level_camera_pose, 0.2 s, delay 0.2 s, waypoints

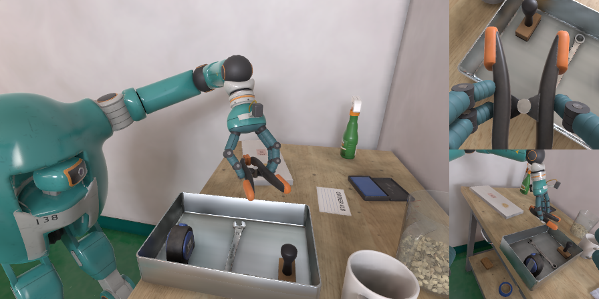R -361 75 335, 80 29 52, 59 -35 -73, 126, tips 0 -75 146, 12 74 147, -12 74 147. L 61 251 484, 15 87 -48, -97 2 -26, 51, tips 0 35 145, 12 -34 147, -12 -33 147. Camera 400, -1 38 92, 100 3 0
R410519334580529552559465427126t500500500i500500500m500500500 L515563371515587452403502474051t500500500i500500500m500500500

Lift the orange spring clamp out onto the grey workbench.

L524564384529585457416502446036t500483496i500513497m500514497
